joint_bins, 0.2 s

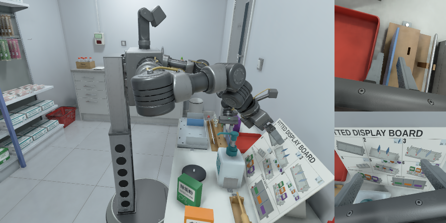R joints 65 97 -57 122 -55 -12 -67, 473 -550 290, 70 0 -72, 0 -100 0, 110. L joints 84 -11 -123 58 -33 25 -113, 541 -139 37, -12 -47 -87, -97 24 0, 26. Torso joints 790. Base. Camera 32 -1086 607, 13 92 -38, 99 -13 1

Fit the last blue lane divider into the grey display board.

128 128 128 128 128 128 128 255 127 128 127 127 128 128 128 61 128 128 128 128
